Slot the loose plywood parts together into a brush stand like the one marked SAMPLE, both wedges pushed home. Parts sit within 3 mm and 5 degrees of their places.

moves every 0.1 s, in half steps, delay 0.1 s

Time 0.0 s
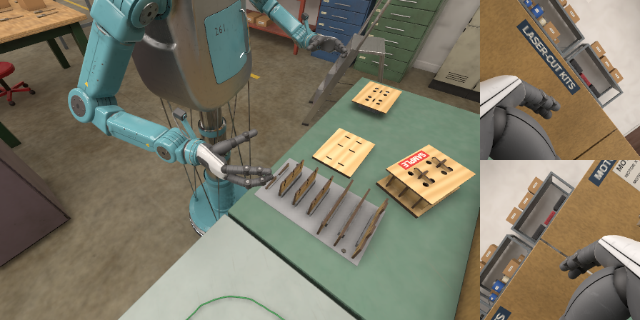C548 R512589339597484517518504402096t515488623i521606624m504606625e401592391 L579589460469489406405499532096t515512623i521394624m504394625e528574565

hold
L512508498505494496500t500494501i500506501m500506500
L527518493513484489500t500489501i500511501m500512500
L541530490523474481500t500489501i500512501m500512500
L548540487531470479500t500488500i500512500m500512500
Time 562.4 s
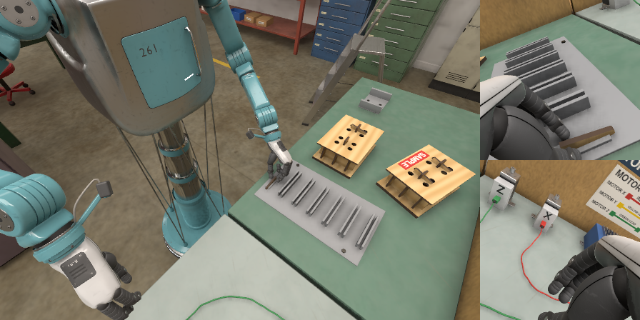C548 R451617281512599508555500417022t515528624i521565626m504566625e362562320 L533671384478592467421503561004t516467624i516439626m507457574e502603480

Lt500495500i501505500
Lt500495500i501505500
Lt500495500i501506500
Lt500498499i500503499
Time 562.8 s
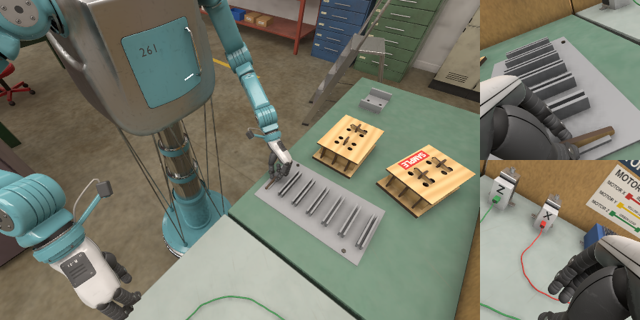C548 R451617281512599508555500417022t515528624i521565626m504566625e362562320 L533670384478592467421503561000t515463625i516444626m507457574e502603480

Lt500494497i501506497m500500498
Lt500492497i501508496m500500497
Lt500494498i501504497m500500497
Lt500497499i500504498m500500497
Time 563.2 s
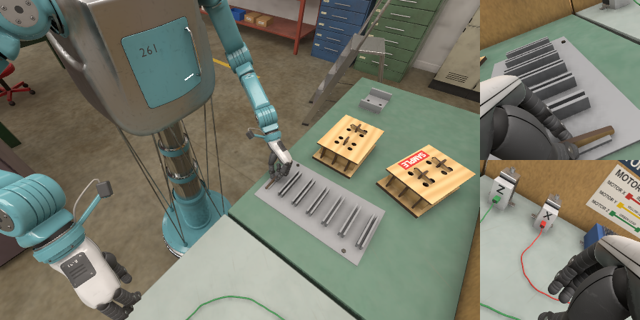C548 R451617281512599508555500417022t515528624i521565626m504566625e362562320 L533671384478592467421503561000t515462624i516445626m507457572e502603480

Lm500500497
hold
hold
L500470500
L500438500e517488522
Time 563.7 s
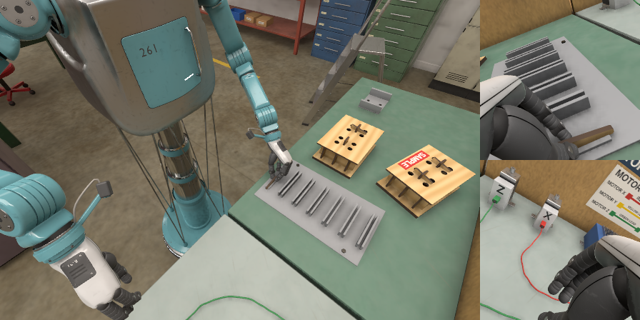C548 R451617281512599508555500417022t515528624i521565626m504566625e362562320 L533670384478592467421503561000t515462624i516444625m507456569e502603480

L501404499e525484528
L501384499
L503376500501500501500t500496499i501505499m500500499
L511384503501498501500t500495499
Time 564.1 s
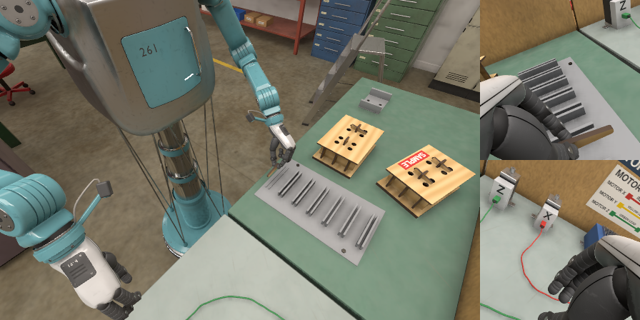C548 R451617281512599508555500417022t515528624i521565626m504566625e362562320 L533649384479592467420503560000t515462624i516445625m507456568e506601485

L546420513505486503500t500494498i501506498m500499498
L585460523511472506500t500493498i501507497m500499498
L610486533512462508500i501507498m500499498
L618498542512456505500t501497499i501504499m500500499
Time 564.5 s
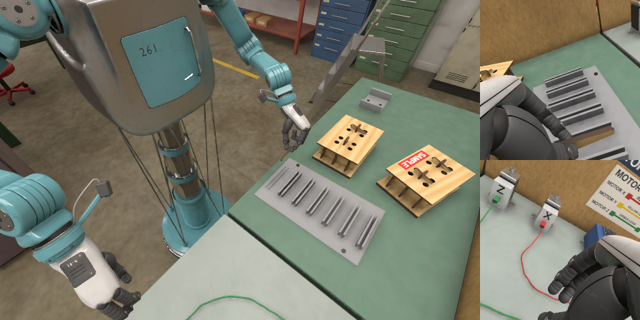C548 R451617281512599508555500417022t515528624i521565626m504566625e362562320 L545635388480593469413498549000t515462624i516445625m507455566e512598486

L615500550511452501500m500501501
L610498560510448496500t501496499i501505498e516492491
L601500571510444494500e510494496
L595500579508440491500t500494498i500506498e503498497
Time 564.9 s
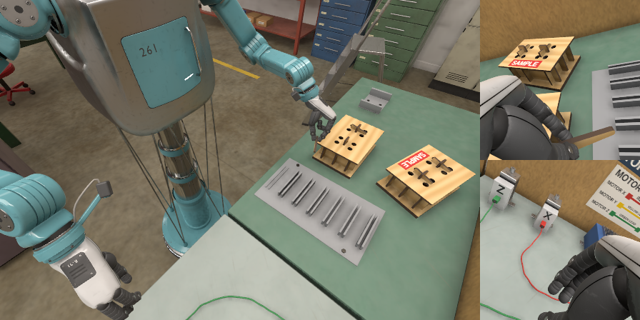C548 R451617281512599508555500417022t515528624i521565626m504566625e362562320 L569634399490595471401495515000t515462624i517445625m507456567e516596483

L584500586506436489500t501493498i501507498m500499499
L573504588503436489500m500499498
L556522578501444489500
L540542560502456490500m500500498
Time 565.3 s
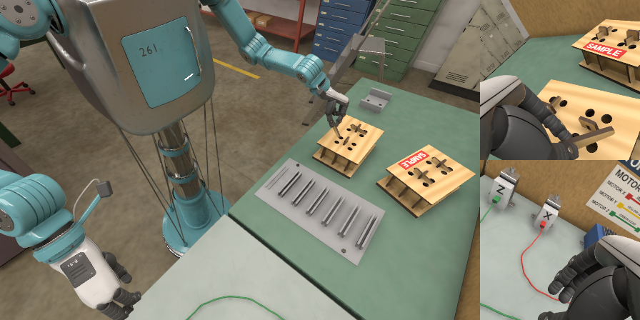C548 R451617281512599508555500417022t515528624i521565626m504566625e362562320 L587635417509596474405501470000t515462624i517445626m507455566e516596482

L522556534502476493500
L508560512500492497500
L499548501
L497530500t500495499i500505498
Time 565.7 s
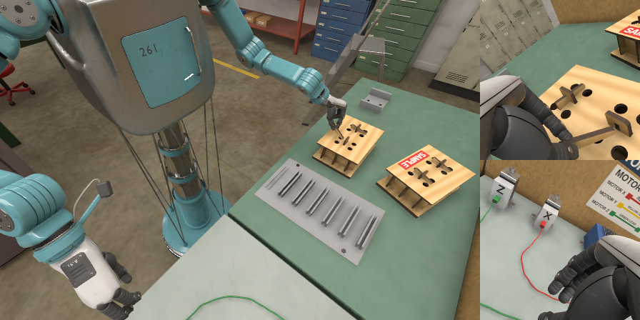C548 R451617281512599508555500417022t515528624i521565626m504566625e362562320 L592646424516596476410504456000t515462624i517445626m507455564e513598480

L499514499t500496499m500500501
Li500504499m500500502
Lt501496499m500501503
hold
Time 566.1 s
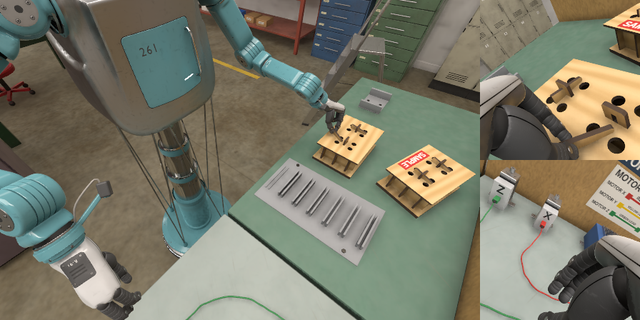C548 R451617281512599508555500417022t515528624i521565626m504566625e362562320 L591649424517596476410504456000t515462624i516445626m507456566e512599479

hold
L501500499499498501500
L504500496496496501500
L507500493496496501500
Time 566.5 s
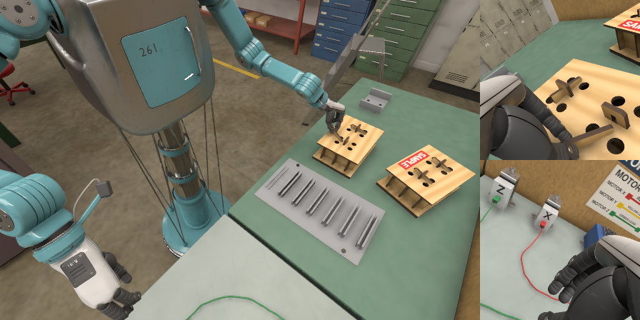C548 R451617281512599508555500417022t515528624i521565626m504566625e362562320 L592649423516595475411503455000t515462624i516445626m507456567e512599479

L507500493496498501500
L509500498
L508500500e510494502
L508500503
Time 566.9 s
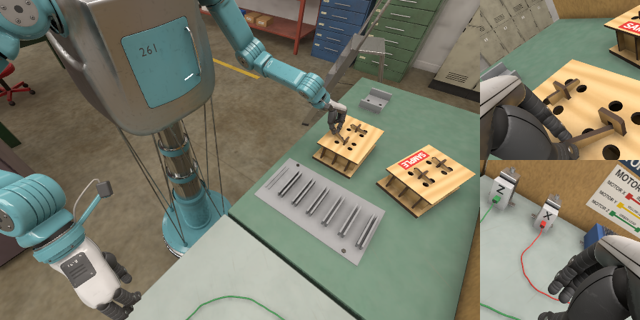C548 R451617281512599508555500417022t515528624i521565626m504566625e362562320 L593649422516595473411502454000t515462624i516445626m507456567e513598478

L507500505500498500500
L500500500500492500500
L495500497500484500500
L492500494500480500500
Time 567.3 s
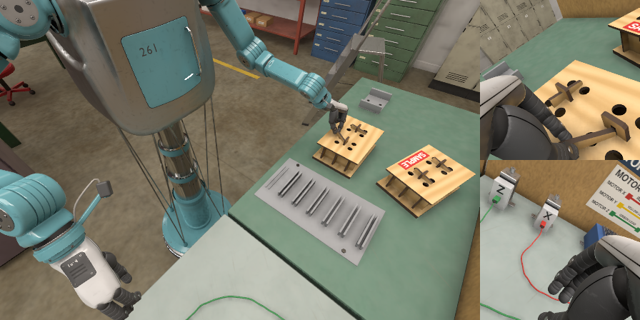C548 R451617281512599508555500417022t515528624i521565626m504566625e362562320 L594649423517595473413502452000t515462624i516445626m507456567e514598477

L491500492500478500500
L491500492501476499500
L491500492501476499500
L491500492500478500500
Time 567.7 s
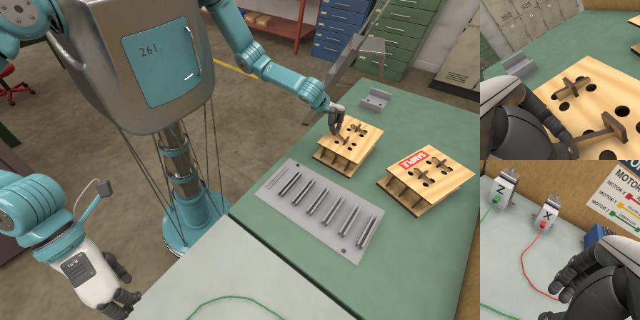C548 R451617281512599508555500417022t515528624i521565626m504566625e362562320 L592649422522595477423502437000t515462624i516445626m507456567e513599471

L491500492500480500500
L495500491500484500500
L499500490500488500500
L500500492500490500500
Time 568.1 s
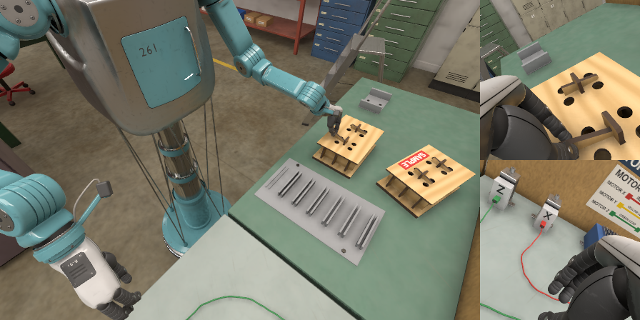C548 R451617281512599508555500417022t515528624i521565626m504566625e362562320 L591649420525595480432502427000t515462624i516445626m507456567e512599465

L500500492501490501500
L502500490500492500500
L505500490500496500500
L506500492
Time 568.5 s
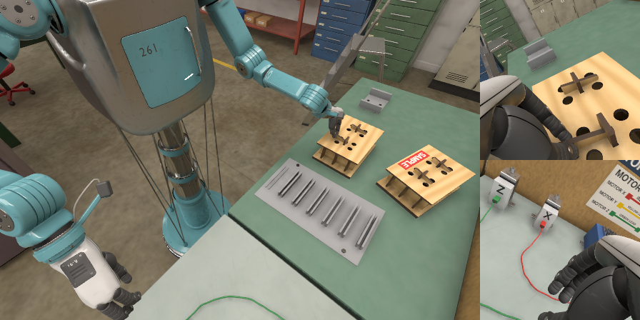C548 R451617281512599508555500417022t515528624i521565626m504566625e362562320 L591649418526595481437502423000t515462624i516445626m507456567e512598461

L507500493
L506500492
L505500493
L503500495
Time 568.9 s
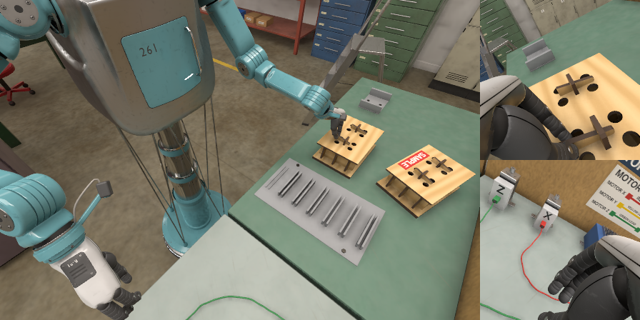C548 R451617281512599508555500417022t515528624i521565626m504566625e362562320 L593649416525595482437502423000t515462624i516445626m507456567e513597458

L501500499
hold
hold
L506502498497500497500
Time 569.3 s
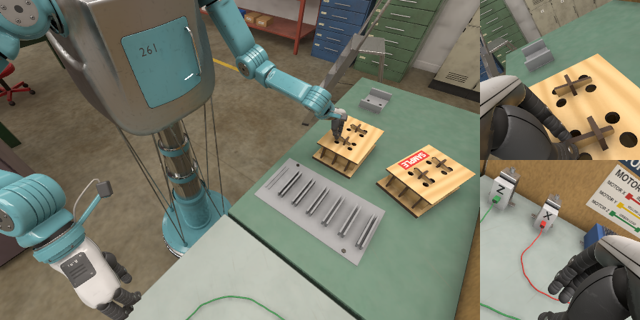C548 R451617281512599508555500417022t515528624i521565626m504566625e362562320 L593649416525595482436502423000t515462624i516445626m507456567e514597458

L509504495496502493500
L509504492496502493500
L509504492
L509502492499500499500
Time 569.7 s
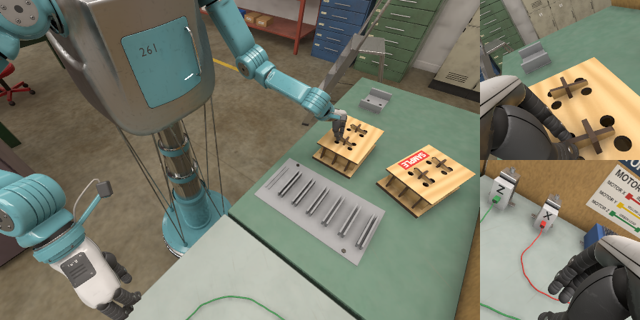C548 R451617281512599508555500417022t515528624i521565626m504566625e362562320 L595650415529593479436503423000t515462624i516445626m507456567e514597458

L507502493
L503500495
hold
hold
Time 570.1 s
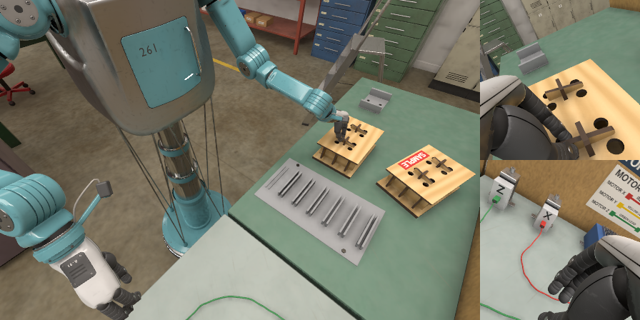C548 R451617281512599508555500417022t515528624i521565626m504566625e362562320 L596650413529593479436503423000t515462624i516445626m507456567e515596456

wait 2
L503500500
hold
Lt500497499m500500501
L500500500t500499500i500501500m500500501
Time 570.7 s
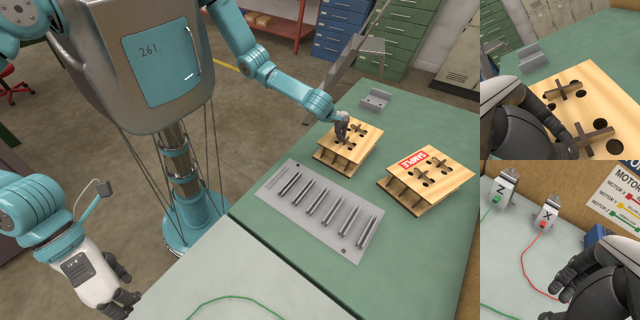C548 R451617281512599508555500417022t515528624i521565626m504566625e362562320 L596650413529593479436503423000t515462624i516445626m507456567e515596456

Lt500501500i500499500m500500499
Lt500501500i500499500m500500499
Lt501502500i500498500
Lt501503500i500497500
Lt500505500i499493500m500500501
Lt500505500m500500502
Lm500499504
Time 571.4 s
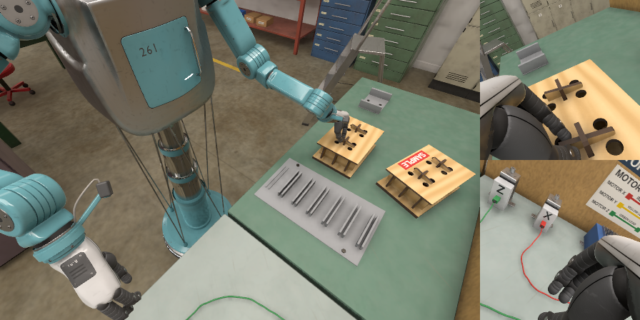C548 R451617281512599508555500417022t515528624i521565626m504566625e362562320 L596650413529593479436503423003t516466625i516441626m507456567e515596456

hold
Lm499500502
Lm499500502
hold
Lm500500502
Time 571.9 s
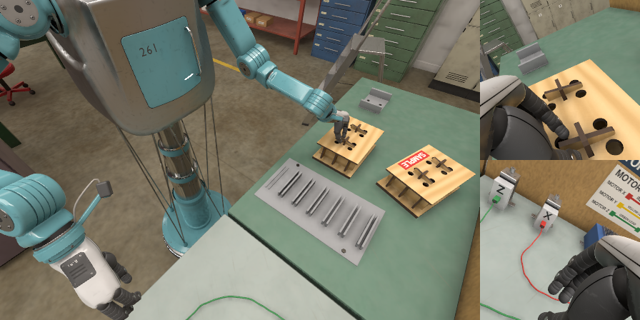C548 R451617281512599508555500417022t515528624i521565626m504566625e362562320 L596650413529593479436503423008t515470625i515437626m506456572e515596456

hold
Lm500500502
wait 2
L497490503
L494472505
L493444507
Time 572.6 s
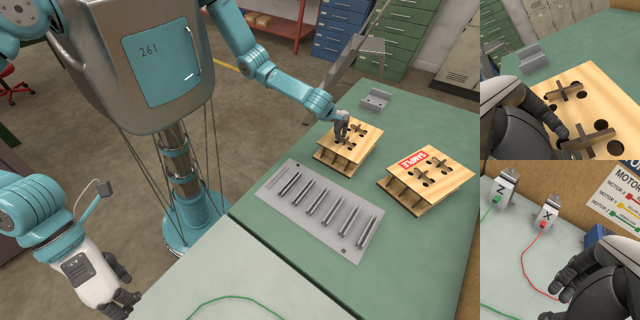C548 R451617281512599508555500417022t515528624i521565626m504566625e362562320 L596648414529593479436503423008t515470625i515437626m506456574e515596456

L490422506t500501500i500499500e504502523
L487412509t500507500i500493500e507500523
L484416512t500511500i500489500e506500519
L485436510e504500513
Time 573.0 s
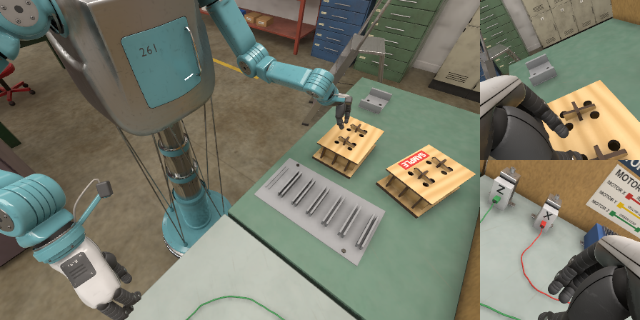C548 R451617281512599508555500417022t515528624i521565626m504566625e362562320 L594634415530593479436503423011t515471625i515435626m506456574e515597461

L488458508i500495499
L493480504
L499494501
hold
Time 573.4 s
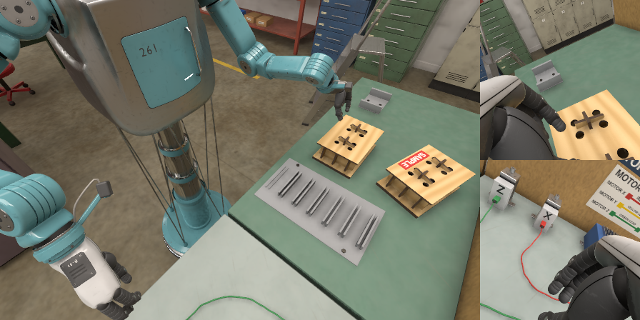C548 R451617281512599508555500417022t515528624i521565626m504566625e362562320 L591624417529593479436503423024t515480625i515426625m506456574e515597463

hold
hold
hold
hold
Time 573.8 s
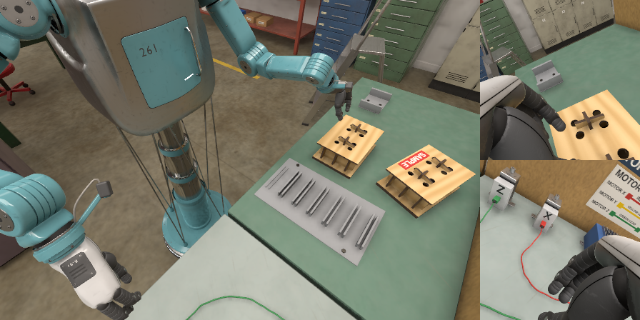C548 R451617281512599508555500417022t515528624i521565626m504566625e362562320 L591624417529593479436503423025t515481625i515426625m506456574e515597463

hold
hold
hold
hold
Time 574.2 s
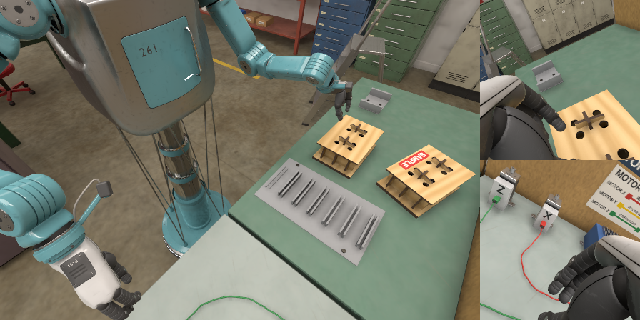C548 R451617281512599508555500417022t515528624i521565626m504566625e362562320 L591624417529593479436503423025t515481625i515426625m506456574e515597463

done
